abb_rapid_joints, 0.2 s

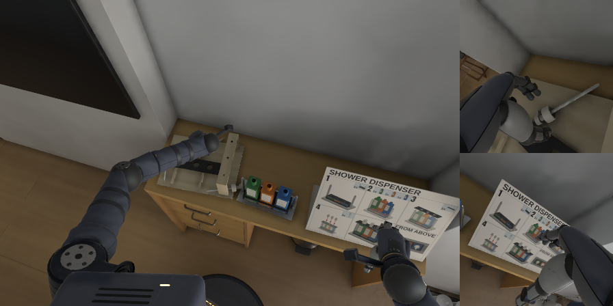R joints 81 92 -86 133 -121 60 -130, 430 -350 1143, 0 0 -100, 100 0 0, 96, tips 15 -12 123, 21 106 124, 4 106 125, -13 107 122, -28 104 102. L joints 55 27 -78 58 28 -77 106, 635 311 880, 0 0 -100, -45 -89 0, 56, tips 15 -11 125, 24 -82 125, 6 -82 125, -10 -40 66, -22 -40 59. Torso joints 861. Base. Camera 157 -108 1995, 40 24 -89, 42 -90 -6
T_ROB_R: MoveAbsJ [81.0,91.5,-86.3,133.1,-121.1,59.7,-129.8], vmax, fine, tool0;
T_ROB_R: g_MoveTo 96.0;
T_ROB_R: Set_thumb [15.0,-12.0,123.1];
T_ROB_R: Set_index [21.1,105.7,124.2];
T_ROB_R: Set_middle [4.0,106.3,125.3];
T_ROB_R: Set_ring [-12.5,106.7,121.6];
T_ROB_R: Set_little [-28.1,104.4,102.2];
T_ROB_L: MoveAbsJ [55.0,27.2,-78.2,57.6,27.9,-76.8,106.3], vmax, fine, tool0;
T_ROB_L: g_MoveTo 56.3;
T_ROB_L: Set_thumb [15.2,-11.1,124.5];
T_ROB_L: Set_index [24.1,-82.4,125.3];
T_ROB_L: Set_middle [6.2,-82.4,125.4];
T_ROB_L: Set_ring [-10.0,-40.1,65.7];
T_ROB_L: Set_little [-21.6,-39.5,59.4];
Set_torso [861.1];
Set_base [0.0,0.0,0.0];

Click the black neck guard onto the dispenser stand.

T_ROB_L: MoveAbsJ [53.7,25.2,-78.2,53.2,26.8,-73.8,106.3], vmax, fine, tool0;
T_ROB_L: g_MoveTo 56.5;
T_ROB_L: Set_thumb [15.1,-11.1,124.6];
T_ROB_L: Set_index [24.0,-82.6,125.3];
T_ROB_L: Set_middle [6.2,-82.6,125.4];
T_ROB_L: Set_ring [-10.1,-40.1,65.2];
T_ROB_L: Set_little [-21.7,-39.7,58.9];
Set_base [-0.2,0.0,0.0];
